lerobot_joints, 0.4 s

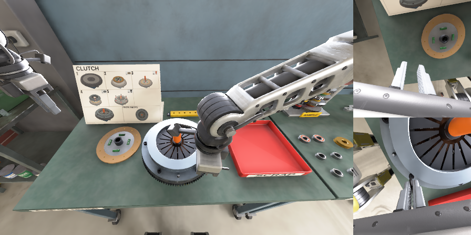R joints 110 26 -113 134 -86 68 20, 269 -74 139, 0 -1 -100, 99 -13 0, 5. L joints 86 73 -72 95 -90 105 1, 420 419 231, -1 0 -100, -34 -94 0, 24. Torso joints 464. Base. Head 0 45. Camera 121 0 490, 71 0 -71, 0 -100 0
{"right_j1.pos": 110.3, "right_j2.pos": 26.1, "right_j3.pos": -113.3, "right_j4.pos": 133.7, "right_j5.pos": -85.6, "right_j6.pos": 67.8, "right_j7.pos": 20.1, "right_grip.pos": 5, "left_j1.pos": 86.1, "left_j2.pos": 73.3, "left_j3.pos": -71.8, "left_j4.pos": 94.6, "left_j5.pos": -89.7, "left_j6.pos": 104.8, "left_j7.pos": 1.0, "left_grip.pos": 22, "t1.pos": 464.2, "forward.pos": 0.0, "left.pos": 0.0, "turn_left.pos": 0.0, "pan.pos": 0.1, "tilt.pos": 45.0}

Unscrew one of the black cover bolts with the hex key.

{"right_j1.pos": 110.1, "right_j2.pos": 26.1, "right_j3.pos": -113.2, "right_j4.pos": 133.4, "right_j5.pos": -85.5, "right_j6.pos": 68.0, "right_j7.pos": 17.8, "right_grip.pos": 0, "left_j1.pos": 86.1, "left_j2.pos": 73.3, "left_j3.pos": -71.8, "left_j4.pos": 94.6, "left_j5.pos": -89.7, "left_j6.pos": 104.8, "left_j7.pos": 1.0, "left_grip.pos": 22, "t1.pos": 464.2, "forward.pos": 0.0, "left.pos": 0.1, "turn_left.pos": 0.0, "pan.pos": 0.0, "tilt.pos": 45.0}
